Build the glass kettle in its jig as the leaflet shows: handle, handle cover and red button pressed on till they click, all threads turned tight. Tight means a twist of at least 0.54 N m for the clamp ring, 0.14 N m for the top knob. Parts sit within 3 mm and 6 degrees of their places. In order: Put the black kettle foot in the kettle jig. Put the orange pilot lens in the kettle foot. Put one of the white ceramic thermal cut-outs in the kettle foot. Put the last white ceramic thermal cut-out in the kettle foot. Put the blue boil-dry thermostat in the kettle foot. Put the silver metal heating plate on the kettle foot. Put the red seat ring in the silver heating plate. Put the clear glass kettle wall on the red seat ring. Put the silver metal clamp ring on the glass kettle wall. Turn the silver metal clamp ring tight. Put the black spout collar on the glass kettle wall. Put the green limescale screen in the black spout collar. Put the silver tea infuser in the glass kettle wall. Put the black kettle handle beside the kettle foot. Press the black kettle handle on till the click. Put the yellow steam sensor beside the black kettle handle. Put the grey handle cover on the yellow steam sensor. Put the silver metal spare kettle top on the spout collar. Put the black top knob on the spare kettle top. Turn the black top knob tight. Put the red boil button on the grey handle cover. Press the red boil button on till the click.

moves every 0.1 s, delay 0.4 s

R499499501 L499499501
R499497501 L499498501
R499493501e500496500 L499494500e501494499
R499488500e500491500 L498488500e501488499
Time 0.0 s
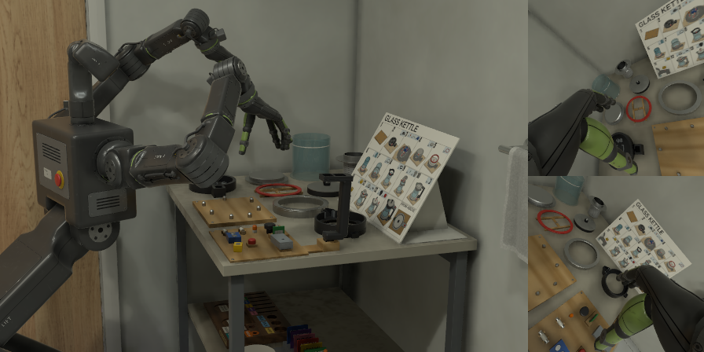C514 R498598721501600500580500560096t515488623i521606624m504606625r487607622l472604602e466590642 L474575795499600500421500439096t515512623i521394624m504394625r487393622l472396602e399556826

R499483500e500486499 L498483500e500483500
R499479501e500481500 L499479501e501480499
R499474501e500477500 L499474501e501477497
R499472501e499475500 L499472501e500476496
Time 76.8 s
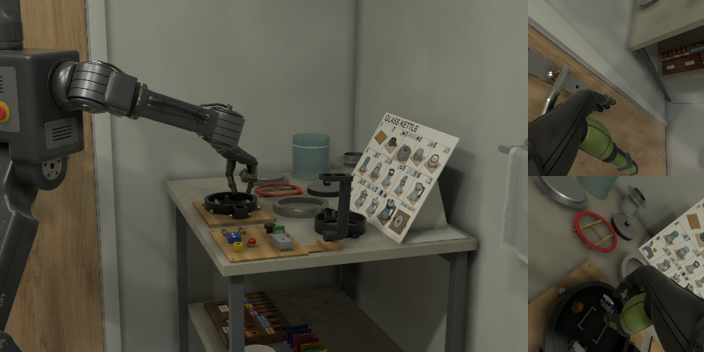C514 R485642780504599490586502551019t515523624i515570625m506543574r490540566l479539559e475582697 L336627816499600500438500421096t515512623i521394624m504394625r487393622l472396602e275619753

R500496500501481498500
R500497499500481498500
R500497499500481498500
R501497499500482498500
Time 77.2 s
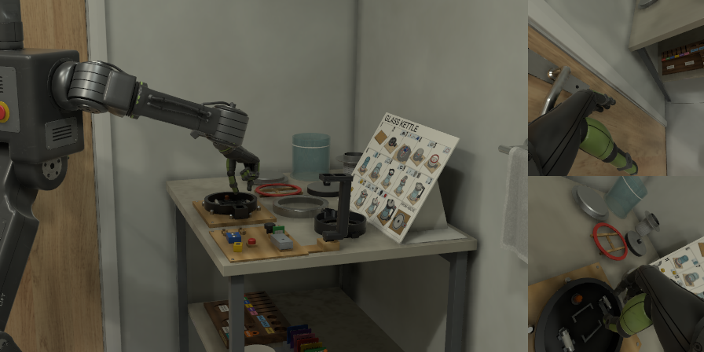C514 R485641780509599491568500573022t515521624i515572625m506543574r490540566l479539559e477580691 L336627816499600500438500421096t515512623i521394624m504394625r487393622l472396602e275619753

R500498499500482498500
R501498499500482498500
R500498499500481498500
R501498499500481498500
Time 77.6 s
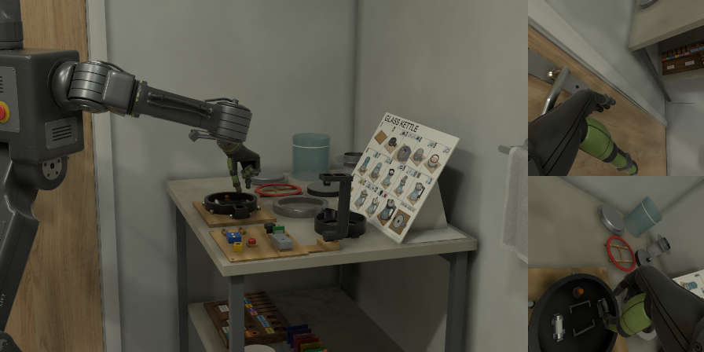C514 R486640780515599494544499590022t515521624i515572625m506543574r490540566l479539559e479577687 L336627816499600500438500421096t515512623i521394624m504394625r487393622l472396602e275619753

R501499499500481498500
R500499499500481498500
R500499499500481498500
R501499499500481498500
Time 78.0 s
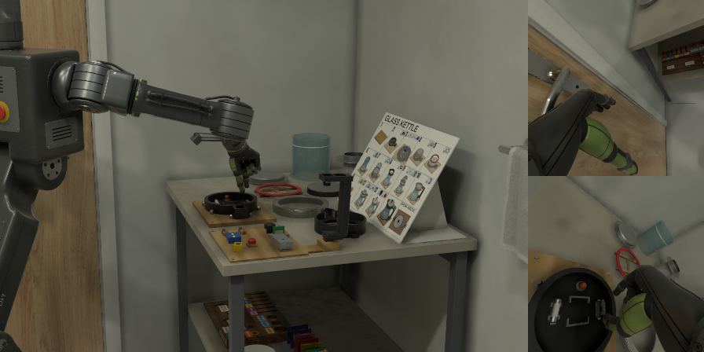C514 R486640780519598498518499598022t515521624i515572625m506543574r490540566l479539559e480575684 L336627816499600500438500421096t515512623i521394624m504394625r487393622l472396602e275619753

R501501499500481498500e501495503
R500503499500482498500
R500506499500486498500
R499511499500492499500
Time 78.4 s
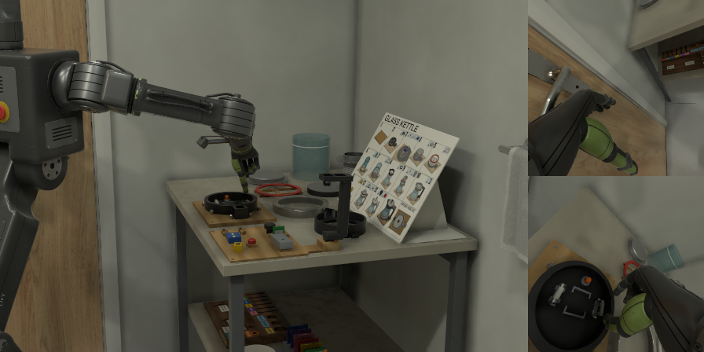C514 R487640781521598503490499599022t515521624i515572625m506543574r490540566l479539559e481573682 L336627816499600500438500421096t515512623i521394624m504394625r487393622l472396602e275619753

R499509499500496500500
hold
hold
R500504499501501500500t500502500i500498500
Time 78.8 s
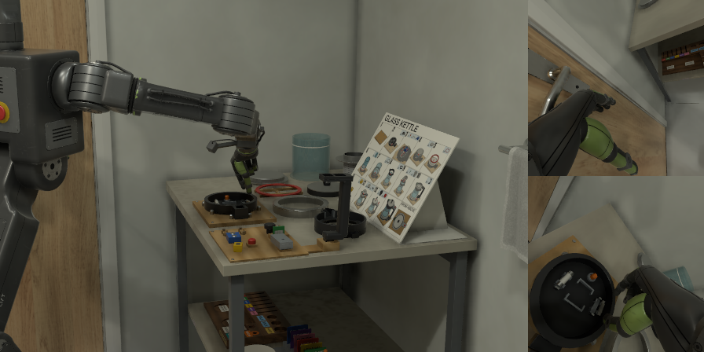C514 R488641781522597508466500594022t515521624i515572625m506543574r490540566l479539559e481573683 L336627816499600500438500421096t515512623i521394624m504394625r487393622l472396602e275619754

R501509499502501500500t500504500i500496500r500500499
R502510500502501500500t500501500i500499500r499500500
R502508500
R501507500501500500500
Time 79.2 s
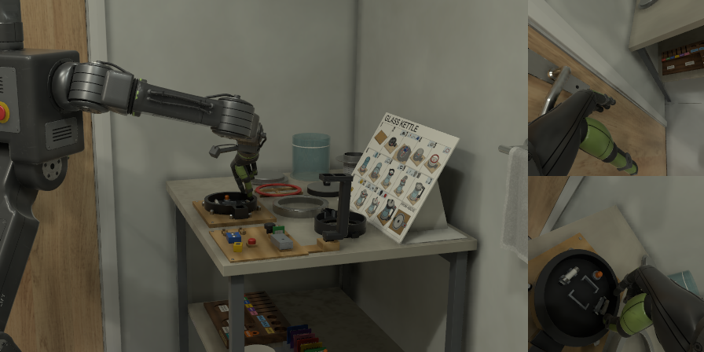C514 R488644781522597509462500593022t515521624i515572625m506543574r490540566l479539559e481574684 L336627816499600500438500421096t515512623i521394624m504394625r487393622l472396602e275619754

R500505500
hold
R500501499
hold
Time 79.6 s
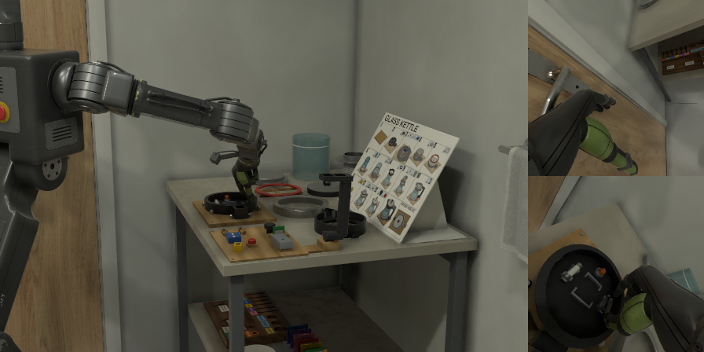C514 R488648781522597511464498593019t515523624i515571625m506543574r490540566l479539559e480577684 L336627816499600500438500421096t515512623i521394624m504394625r487393622l472396602e275619754

hold
hold
hold
hold
